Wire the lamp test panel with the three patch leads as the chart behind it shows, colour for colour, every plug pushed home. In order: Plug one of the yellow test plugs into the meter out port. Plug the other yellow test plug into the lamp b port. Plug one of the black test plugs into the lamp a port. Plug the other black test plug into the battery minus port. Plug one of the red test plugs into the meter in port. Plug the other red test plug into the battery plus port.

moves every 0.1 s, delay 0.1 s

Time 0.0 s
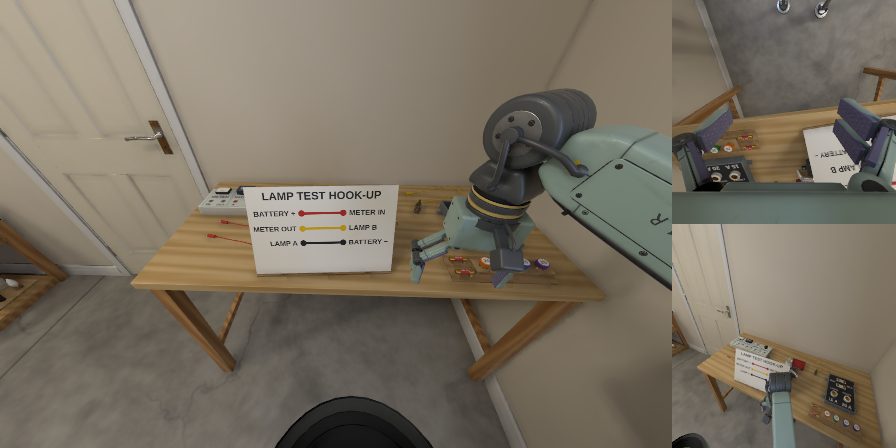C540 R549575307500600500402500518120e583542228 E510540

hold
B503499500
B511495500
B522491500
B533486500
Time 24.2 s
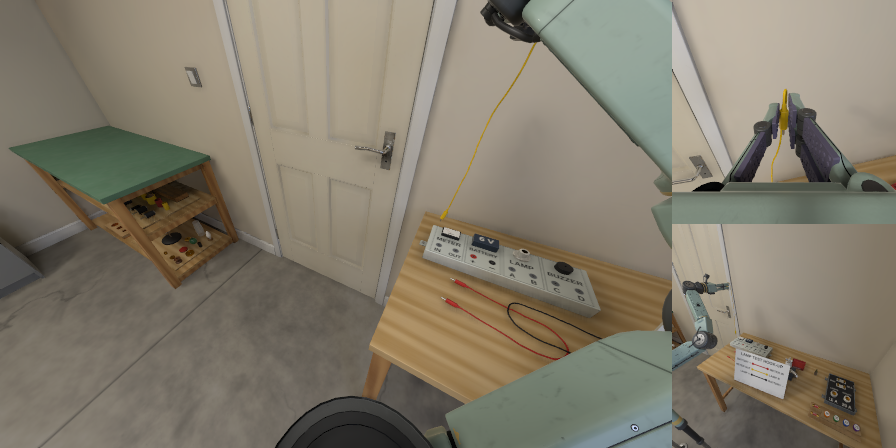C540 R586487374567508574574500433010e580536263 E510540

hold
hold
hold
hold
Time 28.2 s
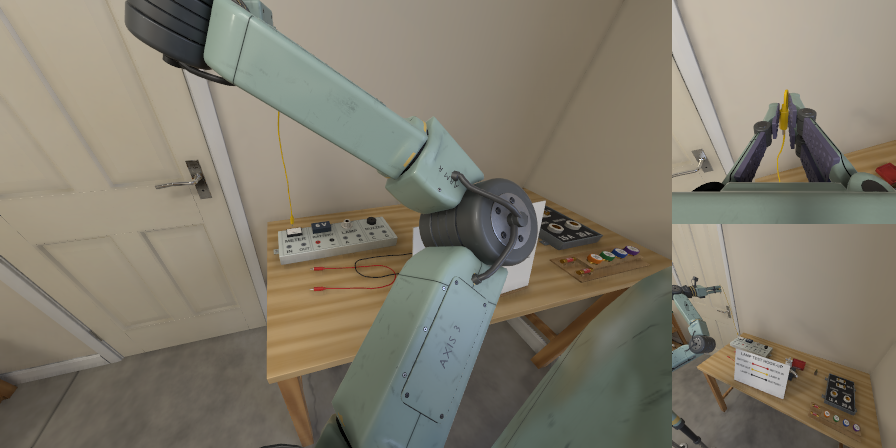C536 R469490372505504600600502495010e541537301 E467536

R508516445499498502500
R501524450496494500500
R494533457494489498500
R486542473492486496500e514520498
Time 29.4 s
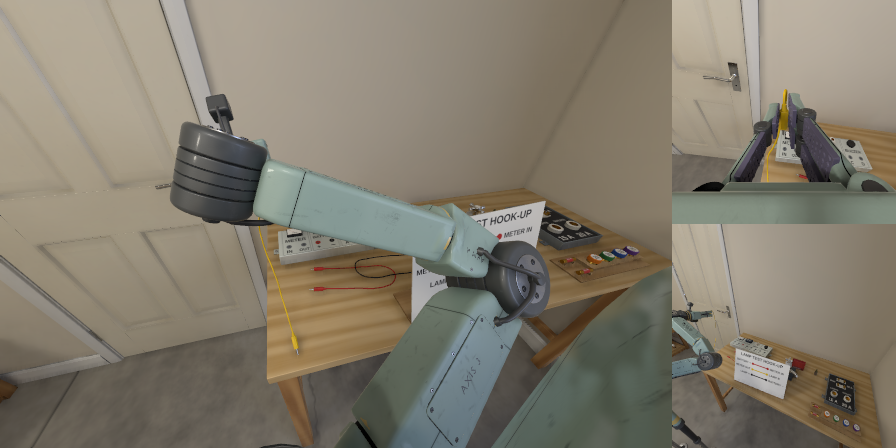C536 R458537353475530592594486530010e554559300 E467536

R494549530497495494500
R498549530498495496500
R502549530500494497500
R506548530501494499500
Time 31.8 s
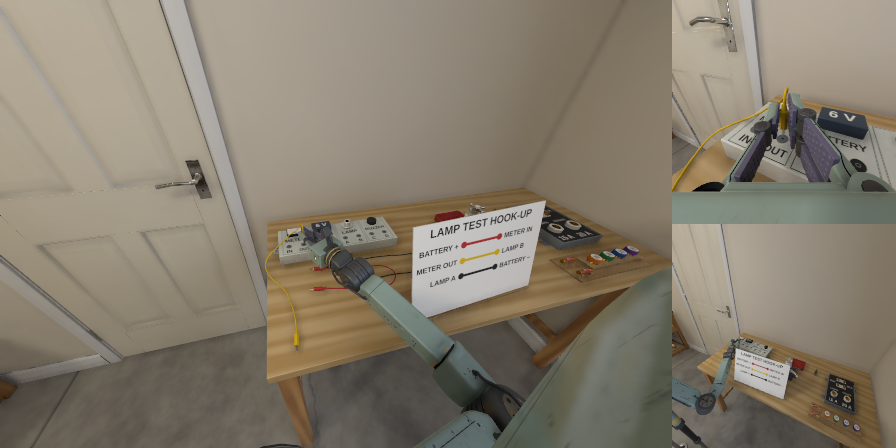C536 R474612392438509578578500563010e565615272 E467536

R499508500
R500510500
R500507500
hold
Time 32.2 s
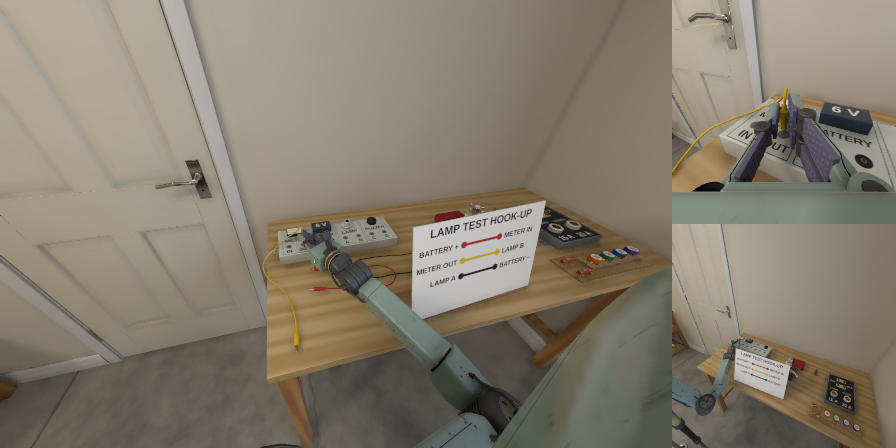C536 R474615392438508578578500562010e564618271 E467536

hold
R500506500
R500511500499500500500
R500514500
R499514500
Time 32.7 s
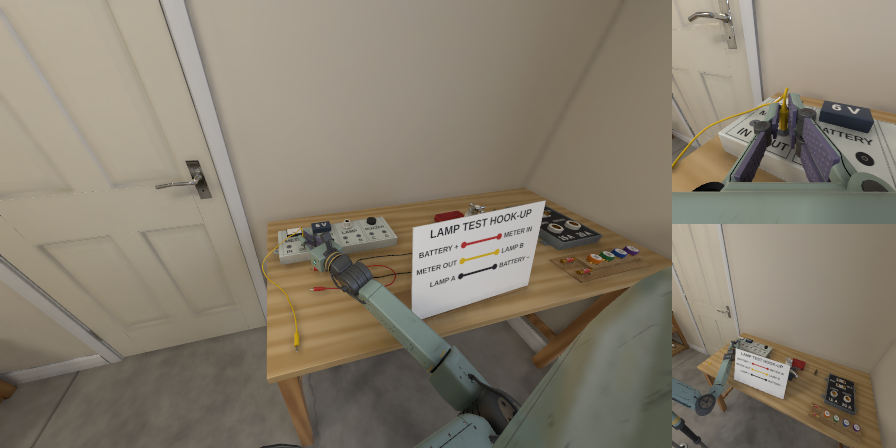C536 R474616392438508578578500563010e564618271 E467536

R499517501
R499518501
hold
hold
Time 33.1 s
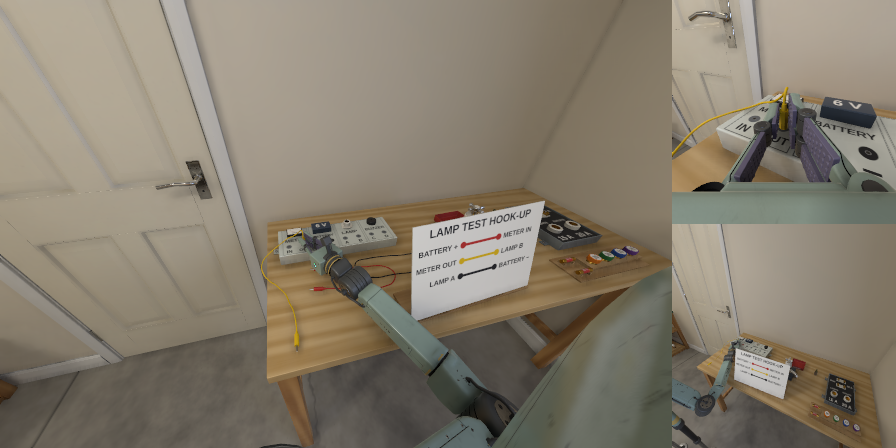C536 R473618392438505578578499562011e563620271 E467536

R499507501
R499502501
R500501501
hold
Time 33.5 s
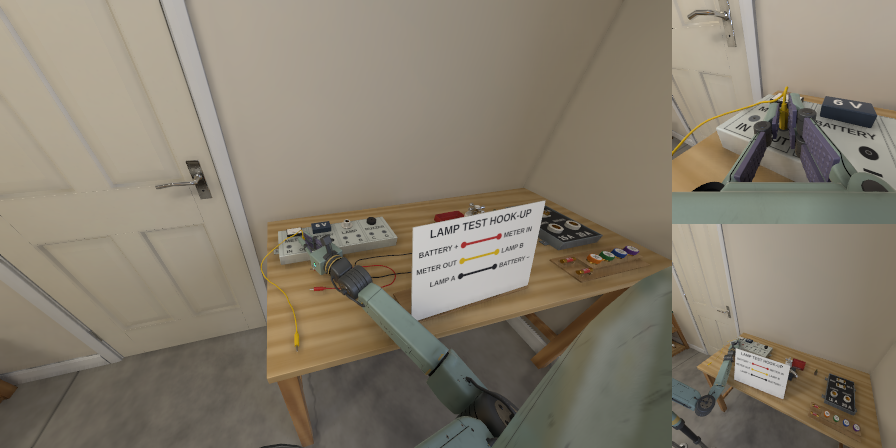C536 R473618392438507578578500562010e564620271 E467536

R500501500
hold
R500501500499500500535
R500500500
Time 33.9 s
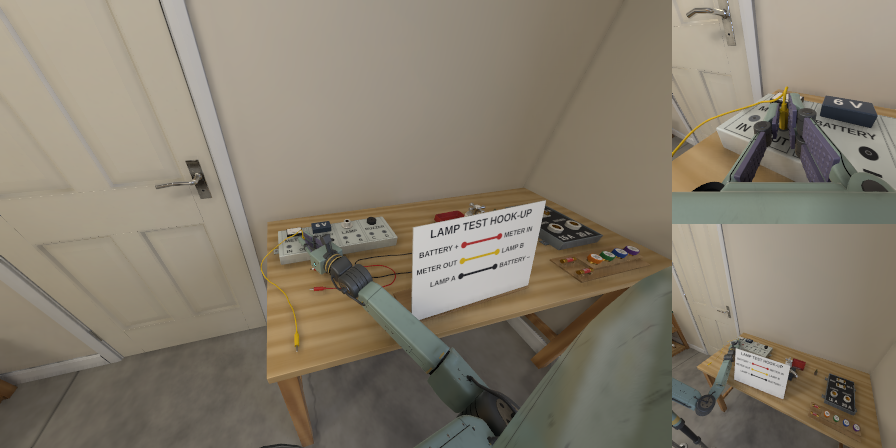C536 R473618392438508578578500563010e564619271 E467536

hold
R501498499
R502499497
R508496490
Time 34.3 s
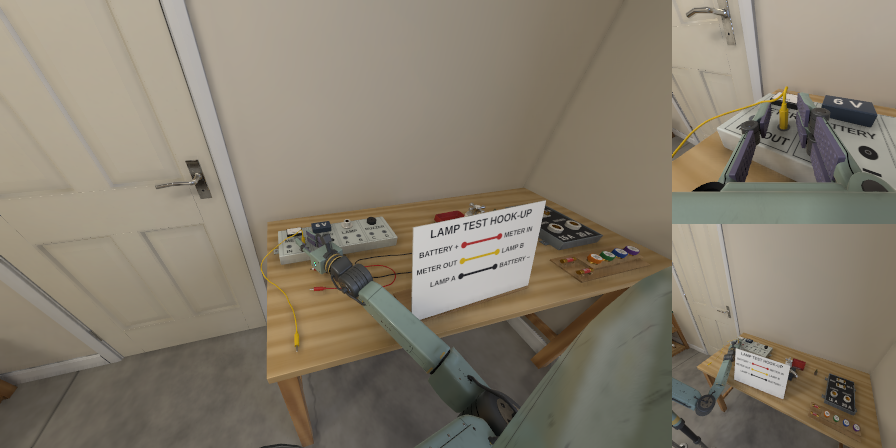C536 R474618392438509578578501562037e564619271 E467536

R512489486499500500500e513484486
R512473495495501498500e513473499
R506459509490503496500e509463518
R498451520487505496500
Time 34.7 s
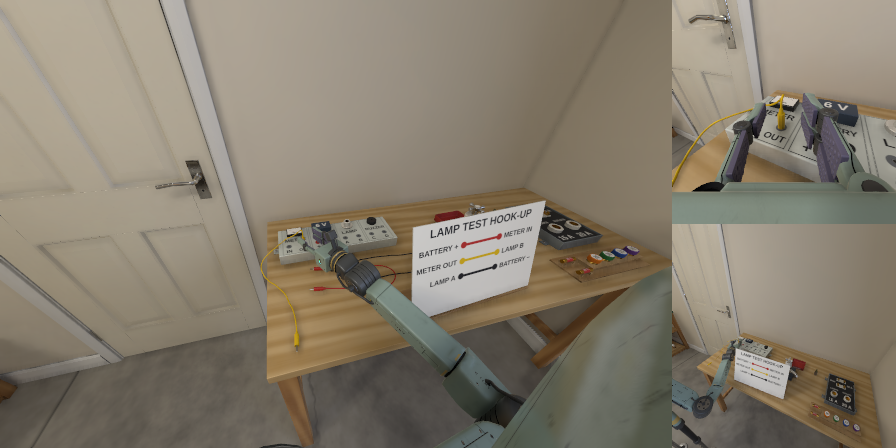C536 R478610389439513578579502561046e568613267 E467536

R493450525488506497500
R488448524490507498500e489465542
R485448521493508500500e487463539
R483446517496508502500e485466535
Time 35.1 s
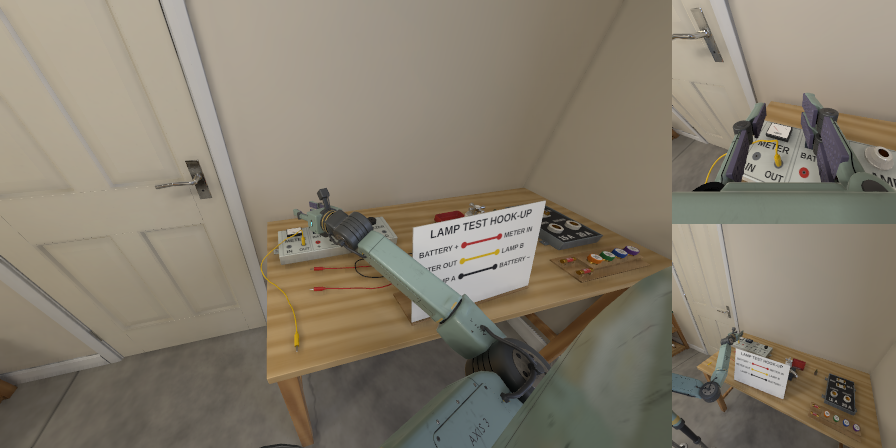C536 R474590398446529579584509554046e567597283 E467536

R481446514498507503500
R480446511499505504500
R478445509500504505500
R477447507501504506500
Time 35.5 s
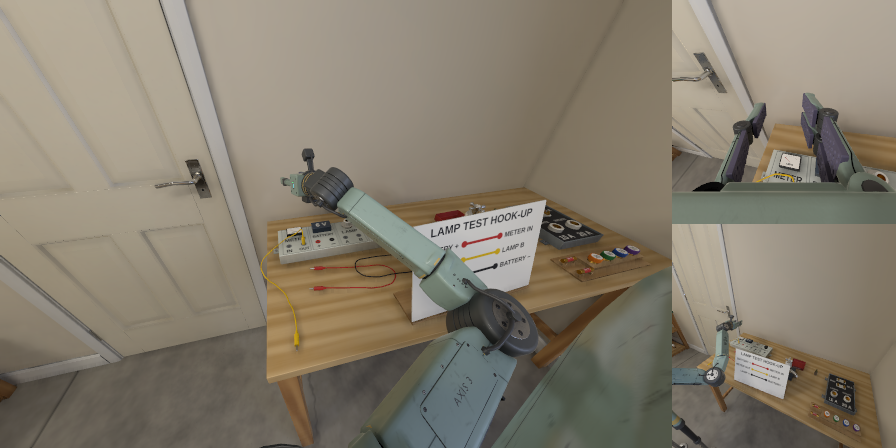C536 R467566404452529583588514546046e560583296 E467536

R476447506502503506500e480473521
R475446505503501507500e480476519
R476446505504500508500e480478517
R477448506505498510500e481484515
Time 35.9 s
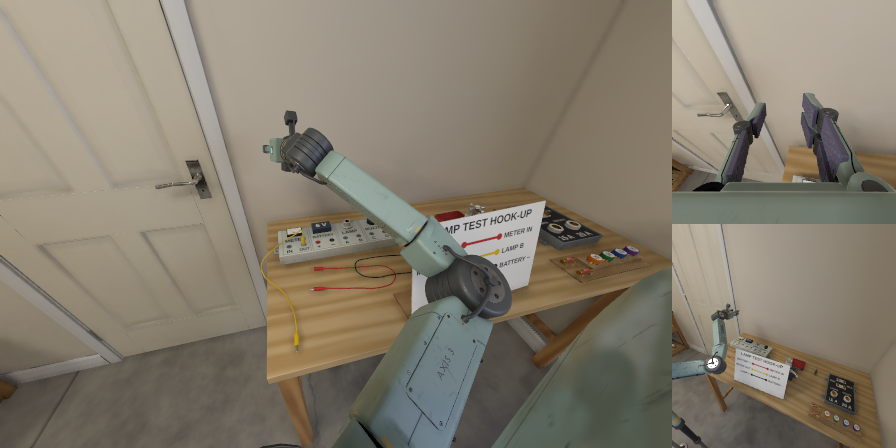C536 R458547406453524585588520543046e552572306 E467536

R477446509506497511500
R479446512508495512500
R479445515509494515500
R483449521510493520500
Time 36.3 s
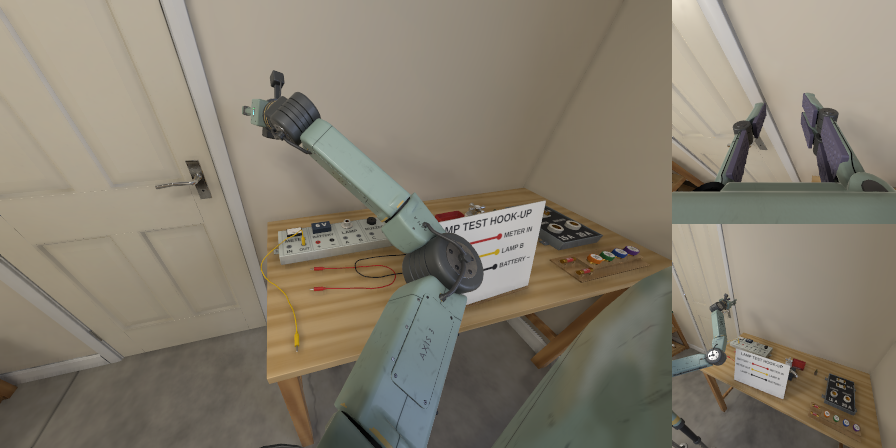C536 R447522411445507583581531551046e542566313 E467536

R486451525510492525500
R490459527509491531500
R493467525506490536500
R495477520500489540500
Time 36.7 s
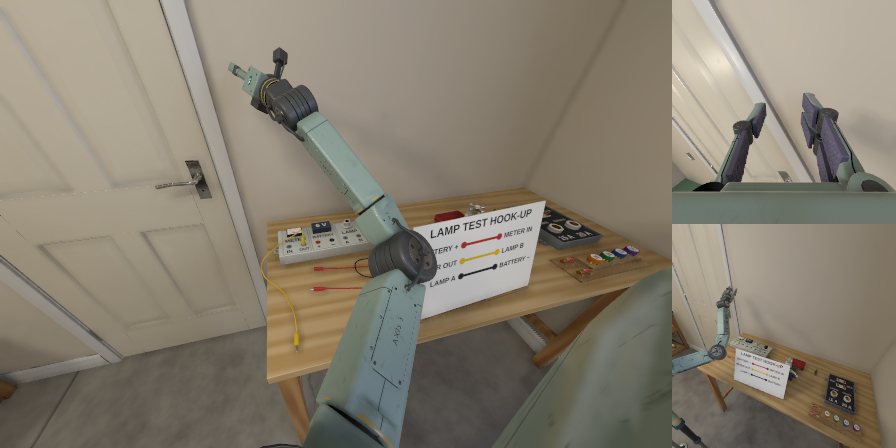C536 R441502421439475575558551564046e529572321 E467536

R496483513496488541500
R496488508493486543500
R497493505491484543500
R498497502490482544500
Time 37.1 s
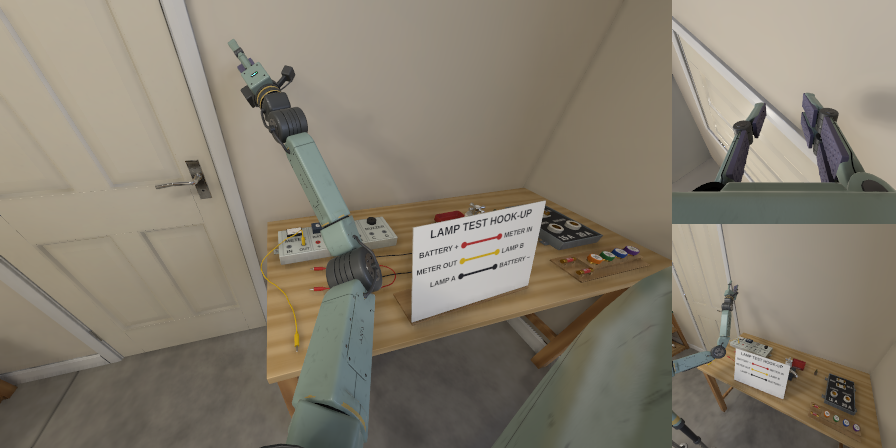C536 R439494425449446567507575566046e509588328 E467536

R499501501491481543500
R500505499492481543500
R500508496493481543500
R499513493495483543500
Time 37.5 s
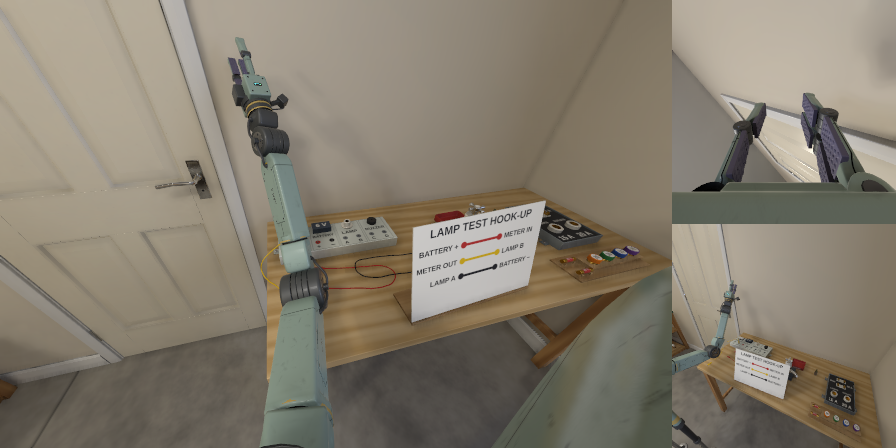C536 R439495425469429563445568549046e481602328 E467536

R500517491497486542500
R500522488498489542500e439515472
R500526484499492541500e441512468
R499530478499497539500e446509466
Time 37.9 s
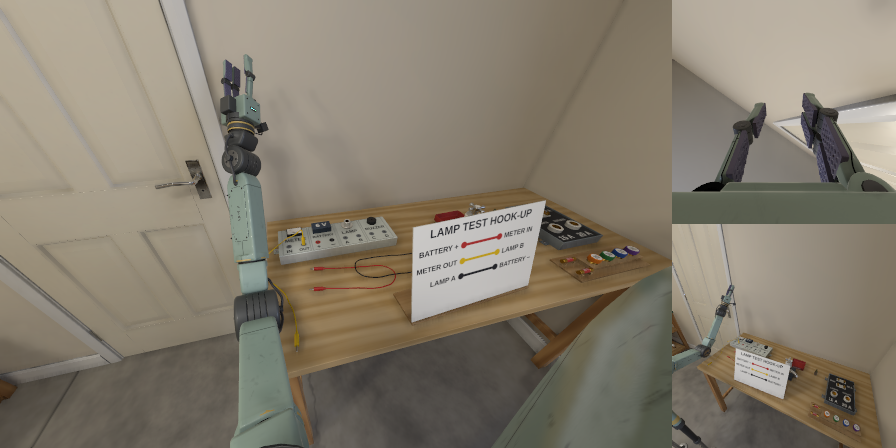C536 R438502421501422563408525532046e456610319 E467536

R501533474498502537500
R503539471496506535500
R506542469494508533500
R509545467492509532500
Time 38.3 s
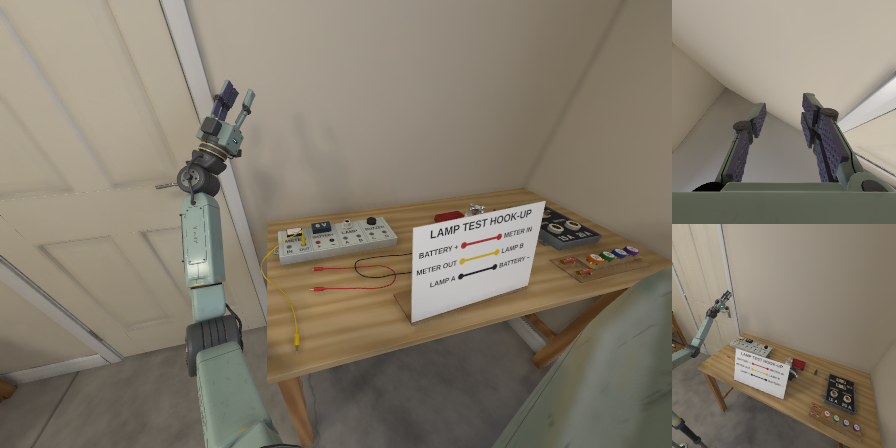C536 R438516410539434565408479534046e436613305 E467536

R512546465490510532500e465495466
R514548464489511531500e469493467
R515549464488511529500e473491470
R517549465488511528500e478491473
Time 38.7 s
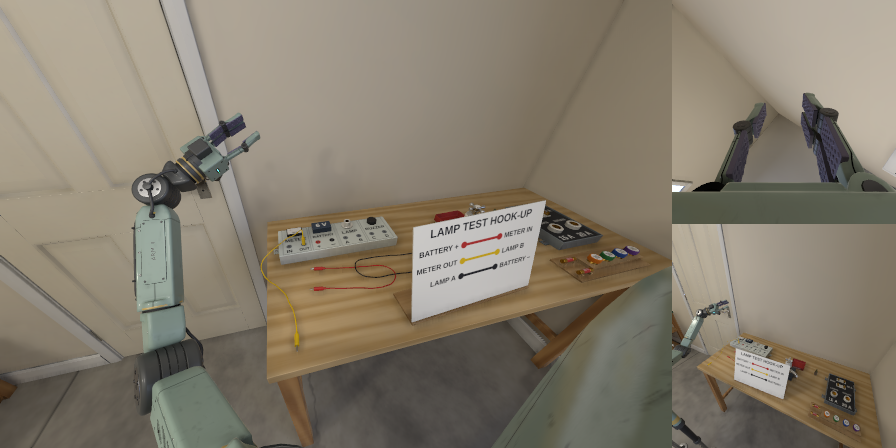C536 R442535396569467565429449549046e422613291 E467536

R518549464488510529500e480489476
R520548464488510529500e483487479
R521548464489511530500e485486481
R523548464490512530500e487485485
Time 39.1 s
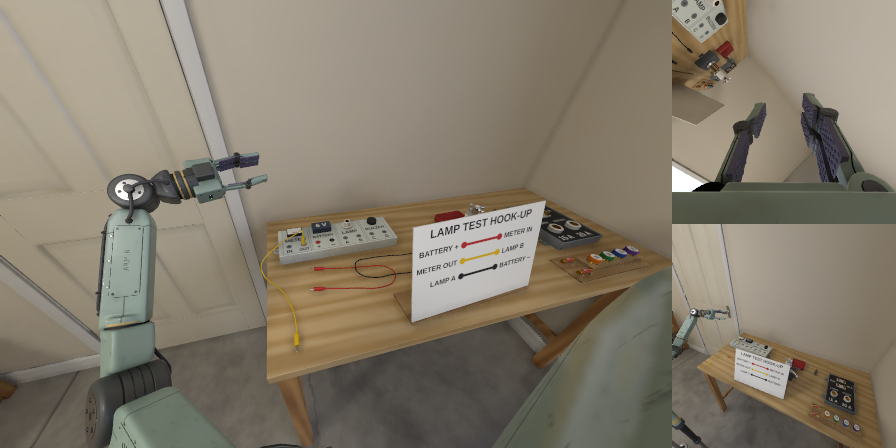C536 R449555382582508557460436566046e414610280 E467536

R524546465491512530500e490486489
R525546465492514531500e491485491
R525544465494515530500e493485495
R524544465495517530500e494486496
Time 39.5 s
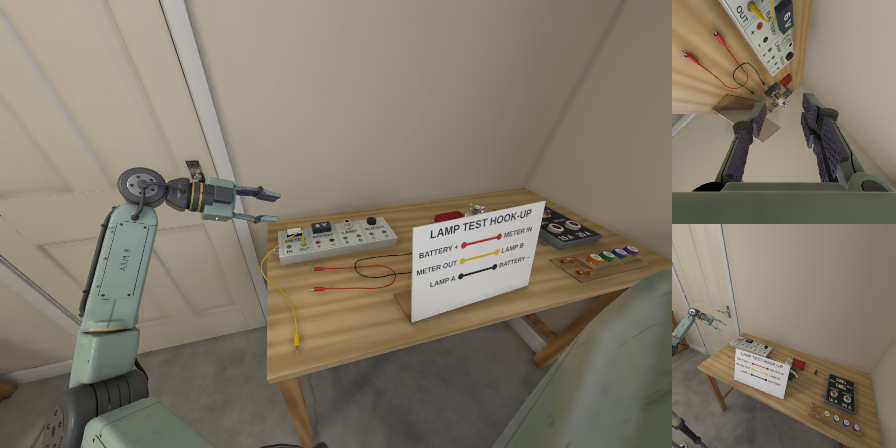C536 R459574368578548540501436576046e409604275 E467536

R523543465497519530500e496487499
R522543463497521530500e497486502
R520542463497522529500e494479498
R517543461498524528500e492471494
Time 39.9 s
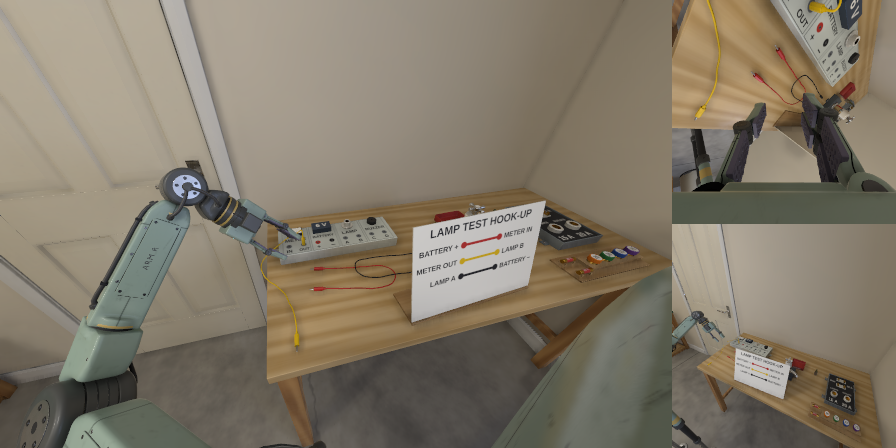C536 R468592353559579519546448572046e407599274 E467536

R514542460498526527500e491463492
R511540460498527525500e493459493
R509541458497529525500e495460496
R505537460497527521500e498462497
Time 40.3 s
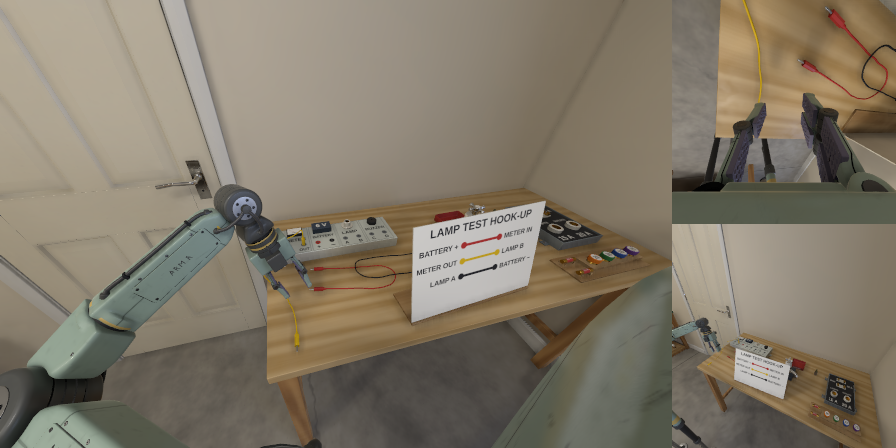C536 R474610336527596500584476548046e404586270 E467536

R503535464496525517500e501474502
R502528474497519512500e501487503
R502524482498514507500
R501513491499507503500
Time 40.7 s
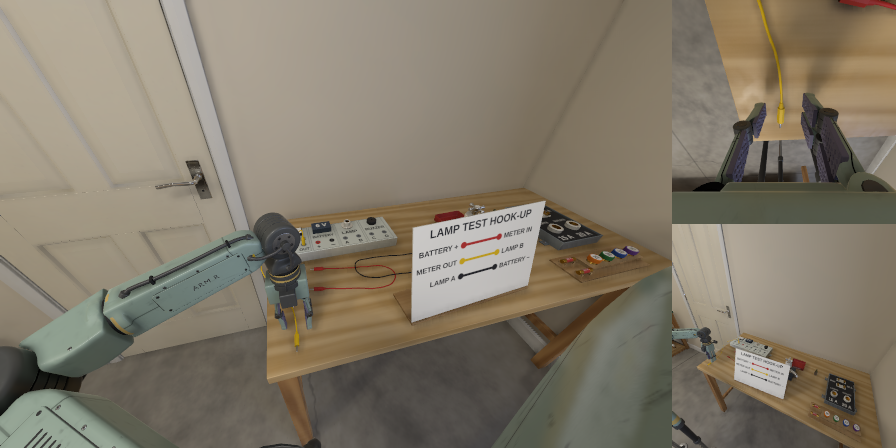C536 R475623323503600491598498518046e404574270 E467536

hold
R500500500
hold
R500502500500500500460
R500509498500500500460
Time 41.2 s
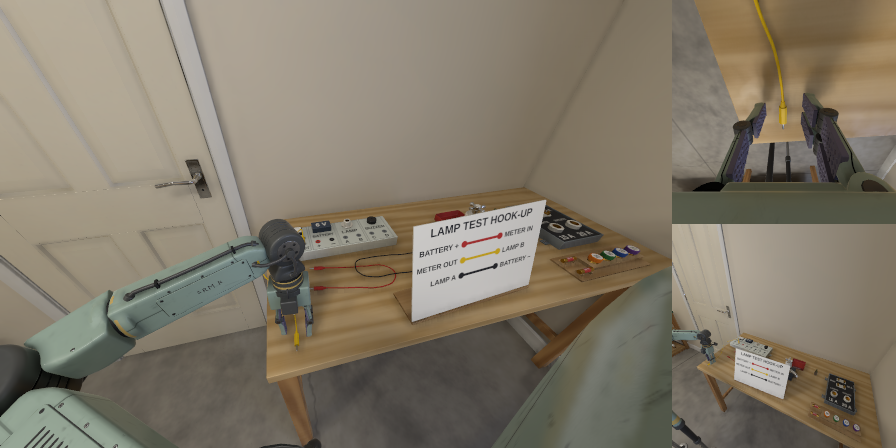C536 R475625321502600491599500514046e404575271 E467536

R500516497501500500460
R500514497501500500460
R500505499500500500465
R499503499499500501500
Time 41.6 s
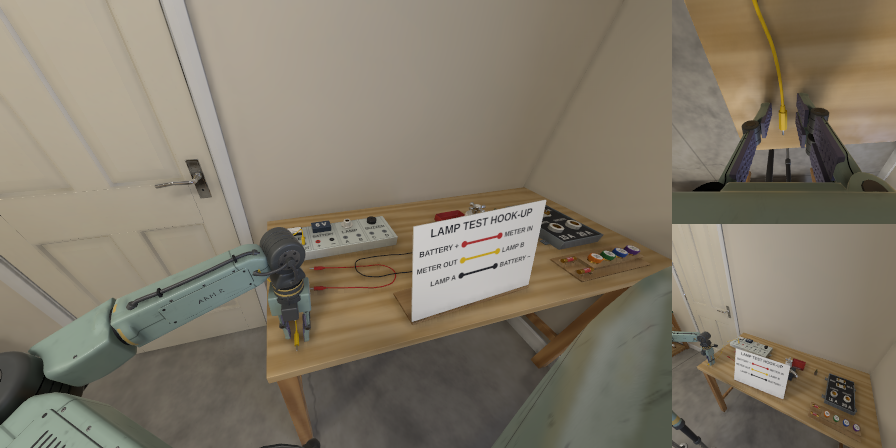C536 R475629320502600492599499514028e403577270 E467536

hold
hold
hold
R500490504502500501500
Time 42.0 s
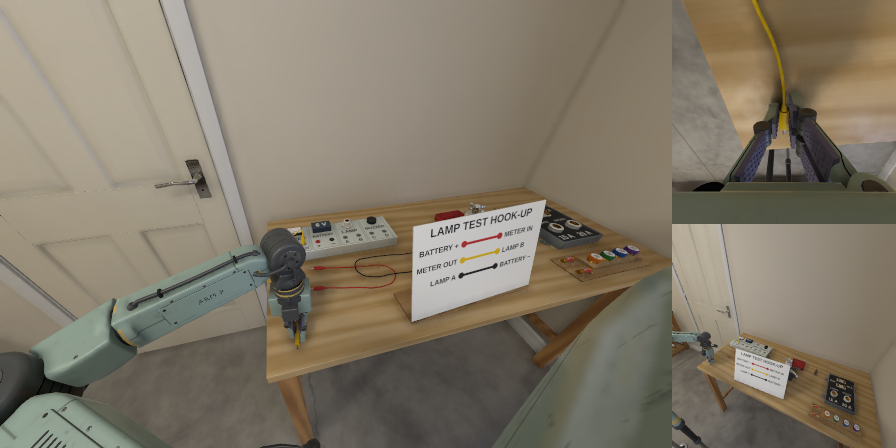C536 R475629320502600492599499514011e403577270 E467536

R502476510505499502500
R506462519510498502500e504475508
R509456527514497503500
R511455532517497504500
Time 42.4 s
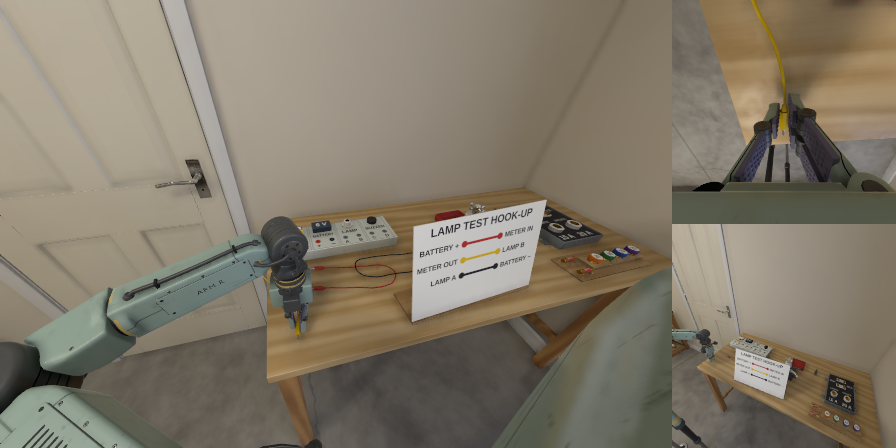C536 R476621324500600499599500515010e404572272 E467536

R512455534518497504500
R512456535519497504500e512471515
R512457535519496505500e513469514
R513458536520496506500e515469515
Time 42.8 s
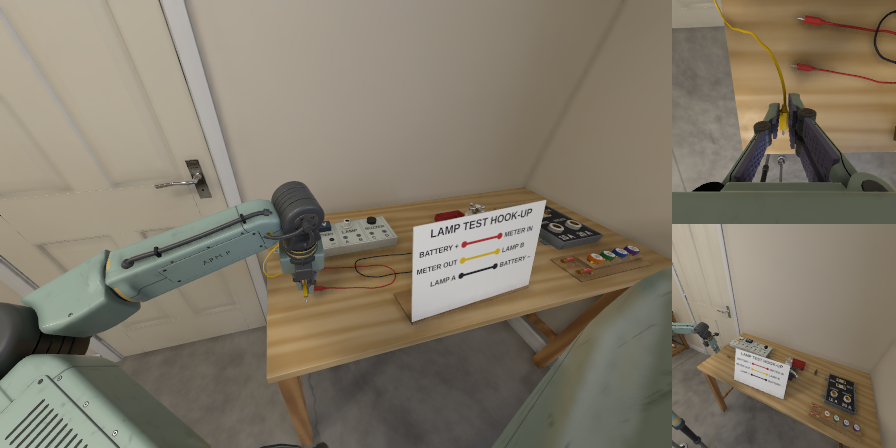C536 R481603338494597523598502520010e409561278 E467536

R514459536520497506500e517472515
R514459537520497506500e519472515
R515460537520497506500e521473515
R515461538519496506500e523473516
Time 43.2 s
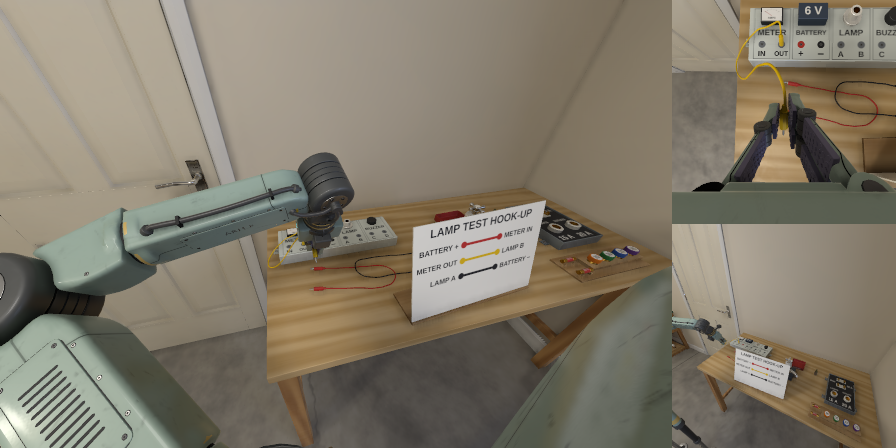C536 R487585353484586549596503526010e416548285 E467536

R515461540519496507500e524483522
R516462541520497508500e526491527
R516466541519497508500e527493526
R517468543518497508500e528498529
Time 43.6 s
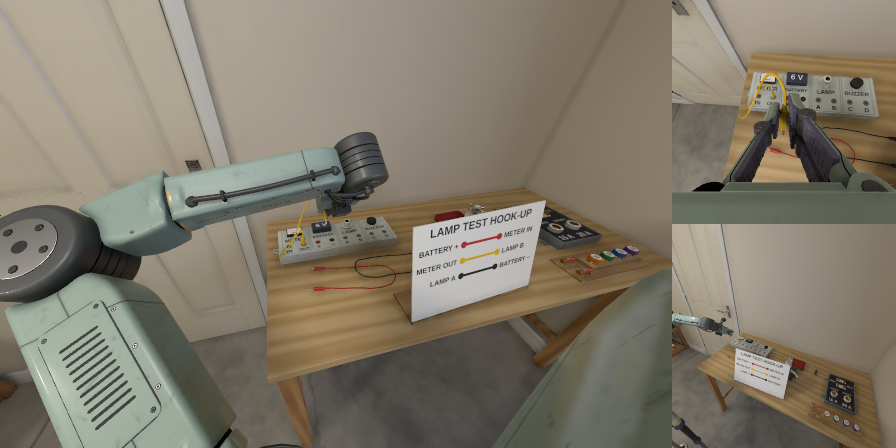C536 R492571367475570566595504532010e427540294 E467536

R518472544518497507500e529500528
R520480547518499507500e528507528
R522490547518503508500e523515526
R523509543517508507500
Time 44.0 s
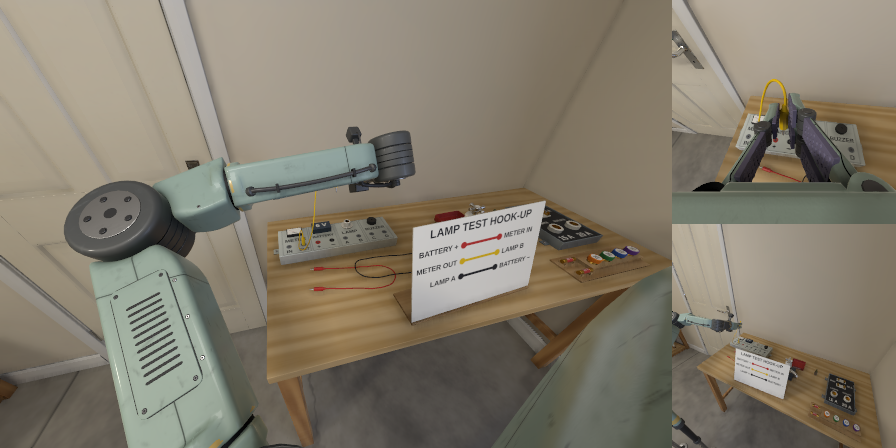C536 R501557388465546582593505537010e439540305 E467536

R522528535516513505500
R519544522513518502500
R516553512510521500500
R513557504507521499500
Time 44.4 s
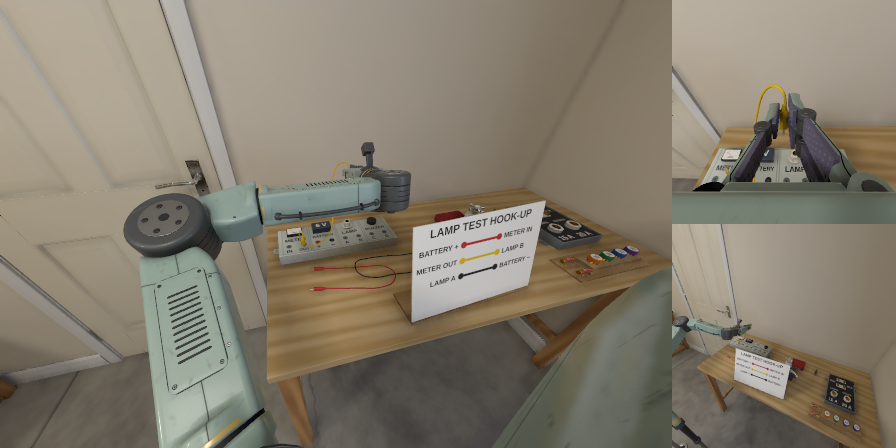C536 R510565402476523594597505523010e441550312 E467536

R511558500506520499500
R510559498505520499500
R509558497504519498500e476542486
R508555496503517498500e482541487
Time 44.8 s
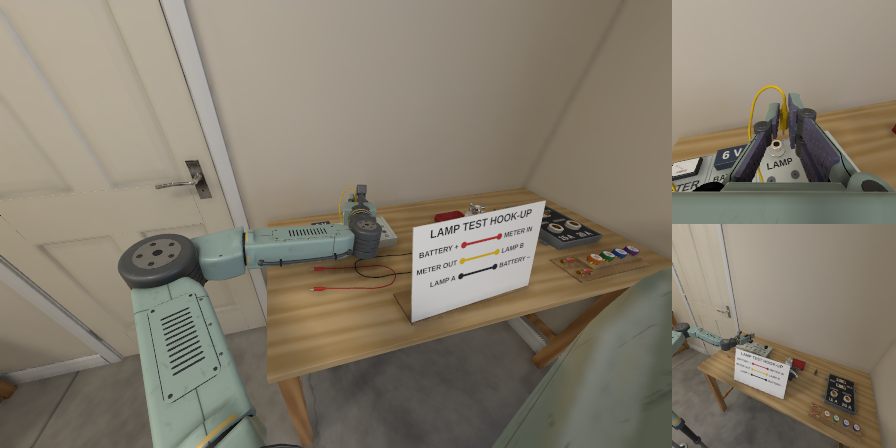C536 R516588404504514599600503495010e430567309 E467536

R507550496502515498500
R504541498501511499500
R502530499501506499500
R501516499500503500500
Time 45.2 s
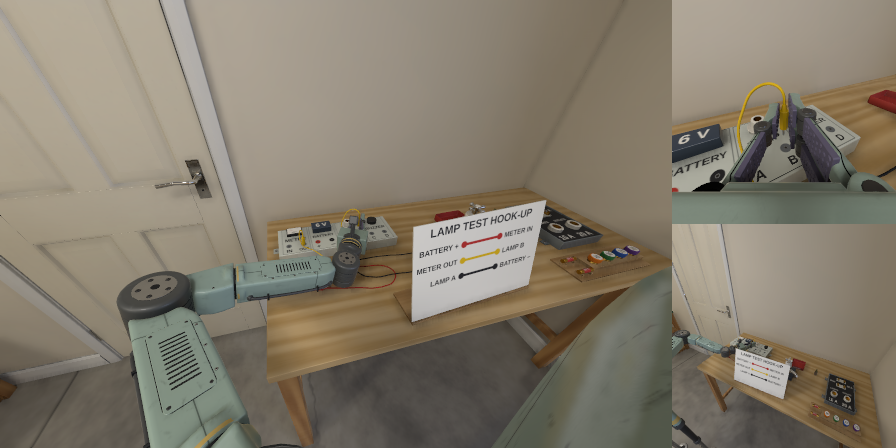C536 R519608402525510596597500475010e424582304 E467536

hold
R500500500
hold
hold
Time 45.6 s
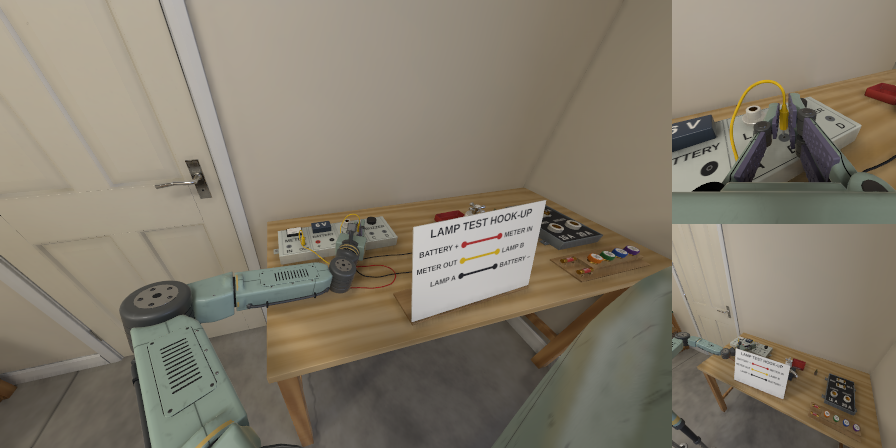C536 R519612402528510596596500472010e424586303 E467536

R501502502
R502504504
R502508503
R501510501
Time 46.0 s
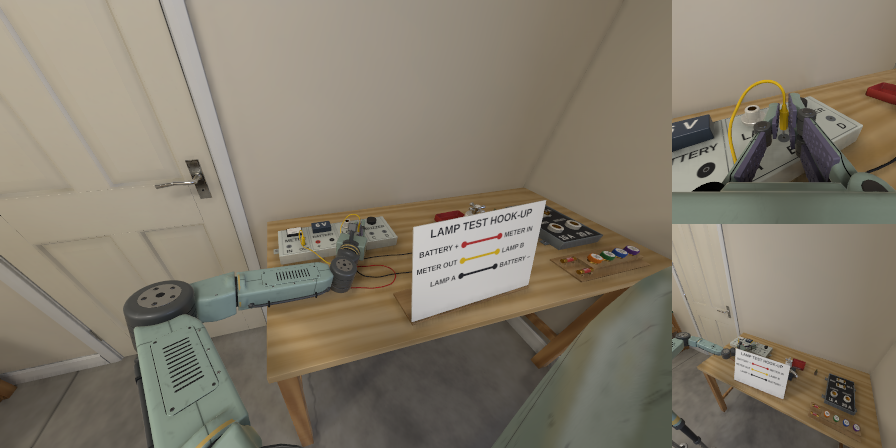C536 R519613403527510596596501472010e424586303 E467536

R500507500
R500503500
R500502500
hold
R500503500
R500506500
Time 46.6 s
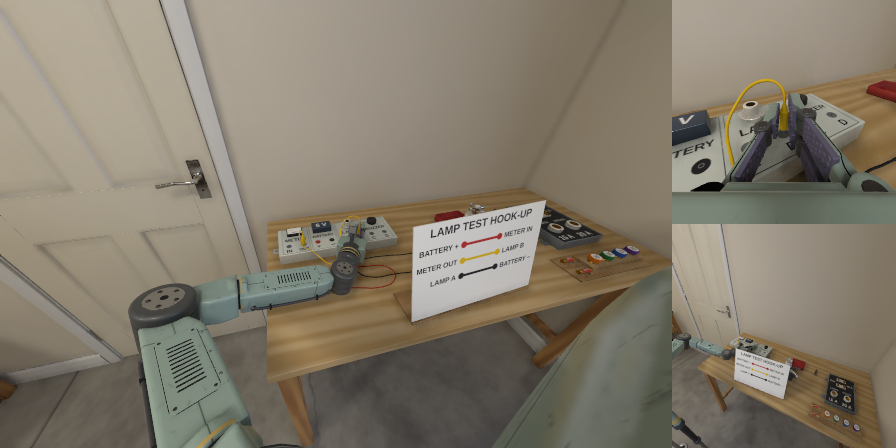C536 R520615403527509596596501472010e425588304 E467536

R499510500
R499514500
R500515500
R500517500
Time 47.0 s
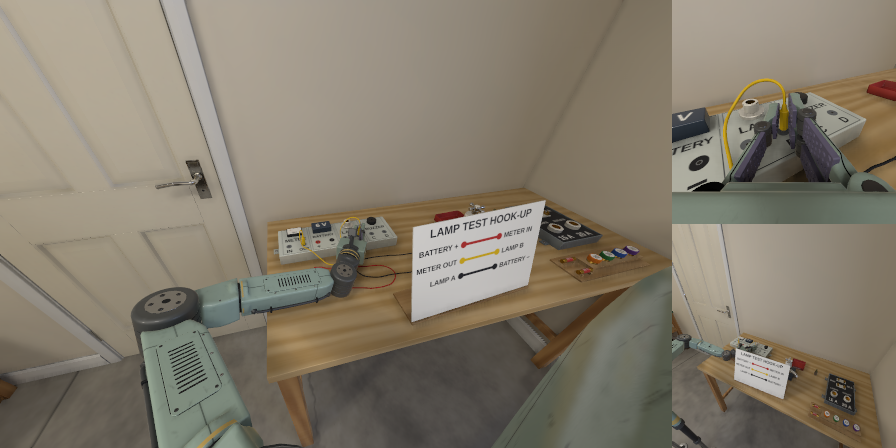C536 R520616403527507596596501472010e425591304 E467536

R500518501
hold
R500512500
R500505500
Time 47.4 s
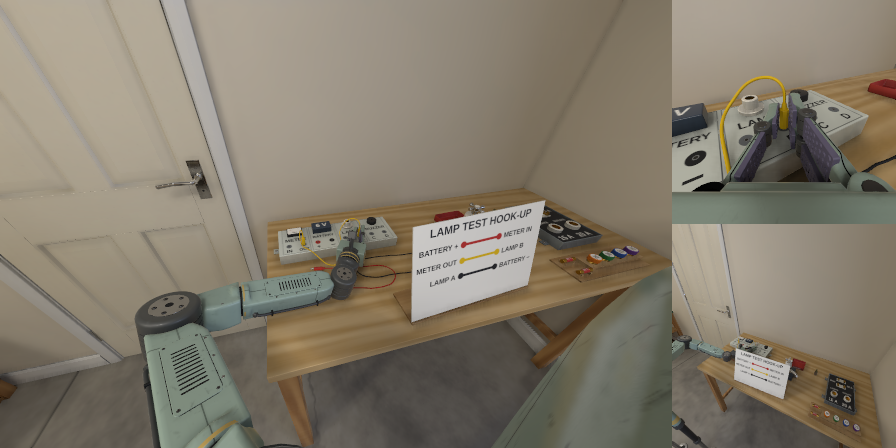C536 R519618404527507596596501472010e425593304 E467536

R500500500
R500499500
hold
hold
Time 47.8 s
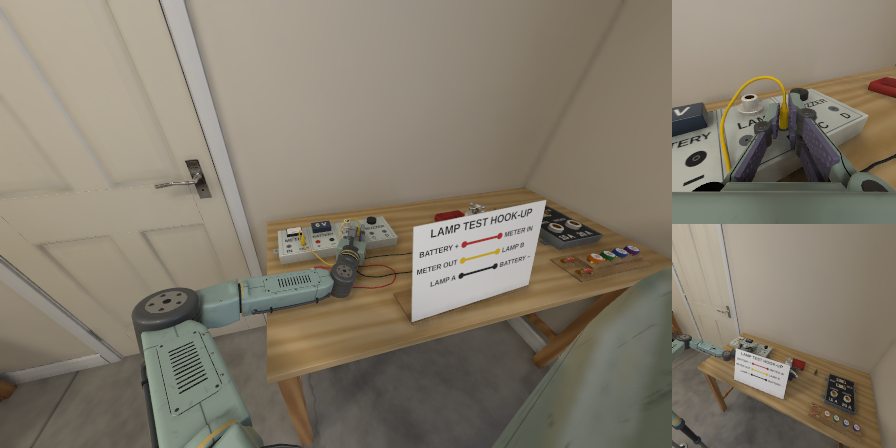C536 R519618403528509596596500472010e425591303 E467536

R500499499500500500535
hold
hold
hold
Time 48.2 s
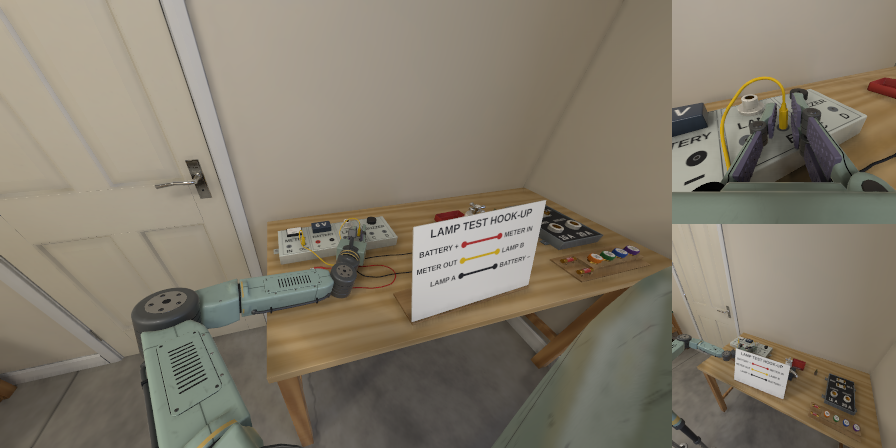C536 R520618403528509596596500472022e425591303 E467536

hold
hold
hold
hold
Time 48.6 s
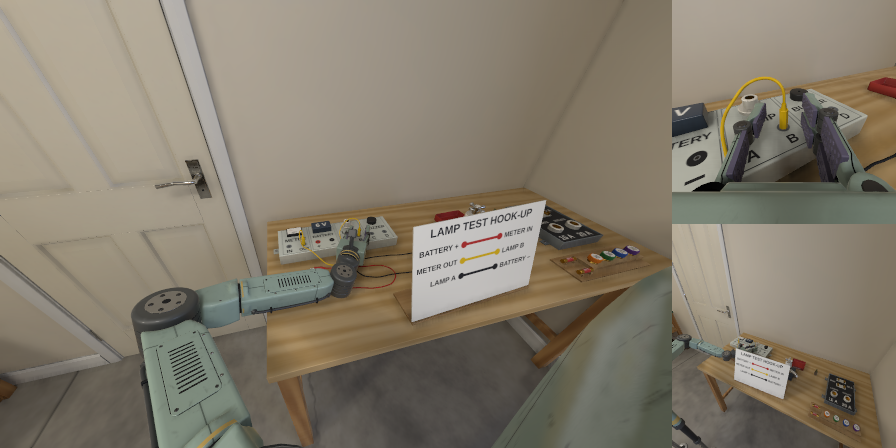C536 R520618403528509596596500472045e425591303 E467536

R499500499
hold
R498498493
R496495484
R495488480498498499500
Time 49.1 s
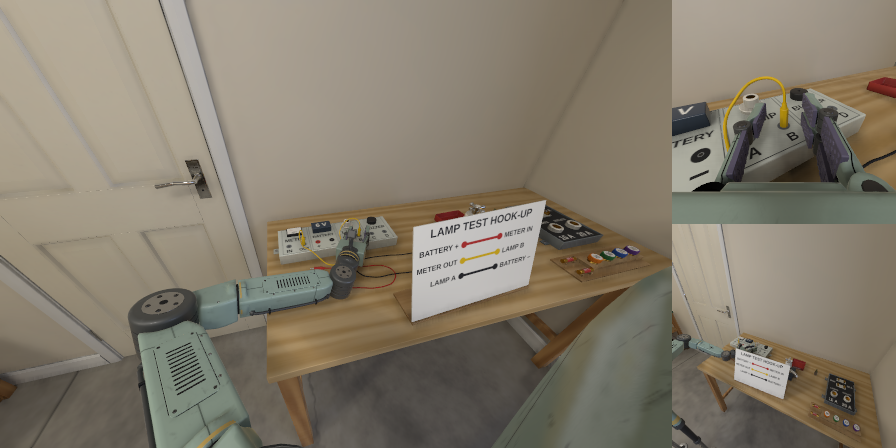C536 R519617401528509596596500472045e424590303 E467536

R496480485494496497500
R500479491489493495500
R502485496486491494500
R504491499483490492500
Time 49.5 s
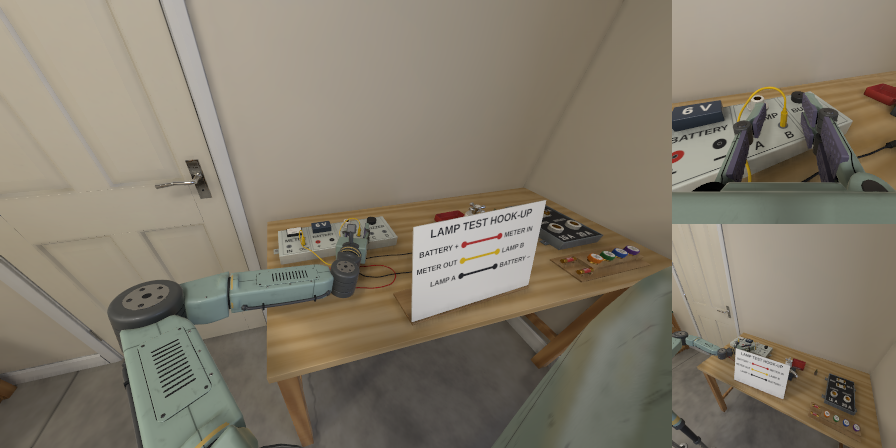C536 R518610395521518596598493480045e422583301 E467536

R503493501482490490500
R504494501482490489500
R505495501481490489500e513485512
R507496501480490488500e516484513
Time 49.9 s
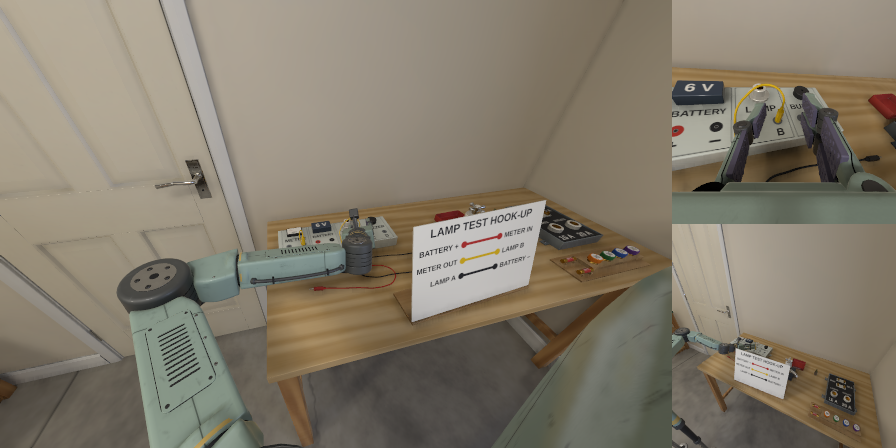C536 R519607395512540591597476497045e427576306 E467536

R508495502480490487500e515488512
R510496502480490487500
R513495502480491488500
R519496501479491489500
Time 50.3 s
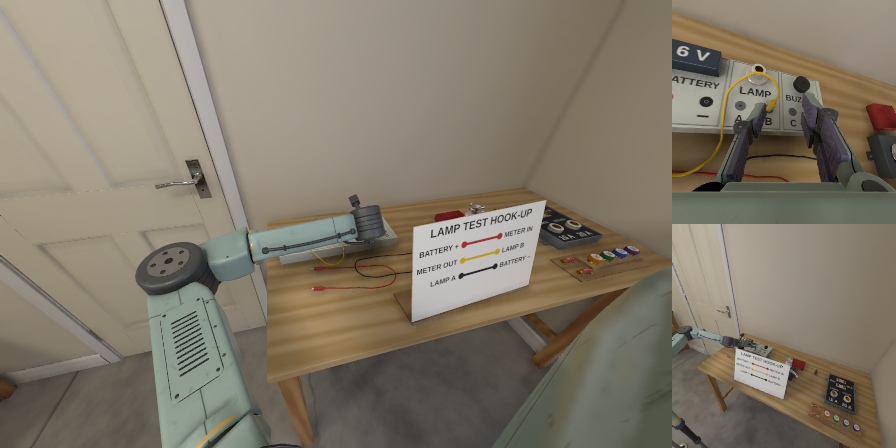C536 R523605396509563577590462520045e433571312 E467536

R524496501478490491500
R527497501479489493500
R530498501479487495500
R532501500480485497500
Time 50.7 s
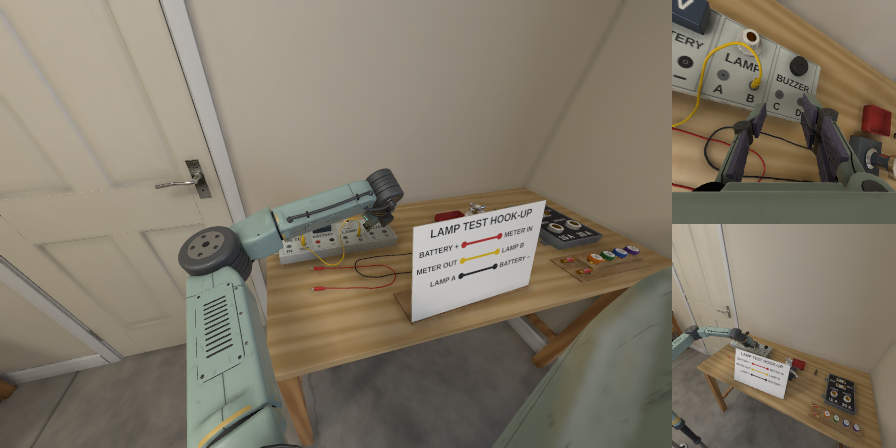C536 R533604397508582556580461545045e446569320 E467536

R532504499481484498500
R531506498483482497500
R529507498485481497500e548497511
R528509497486479497500e546499508
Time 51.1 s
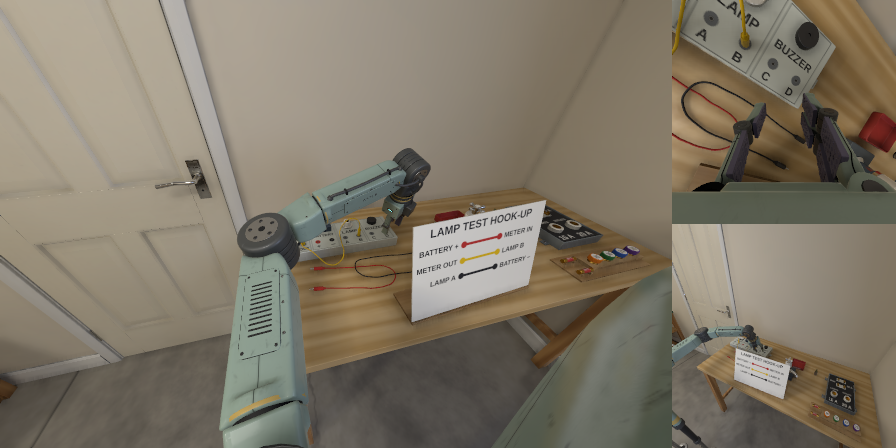C536 R546605396501594533564474572045e468567328 E467536

R526510497488479496500e540501505
R525513497489478495500
R523514497490478495500
R523515496491478495500
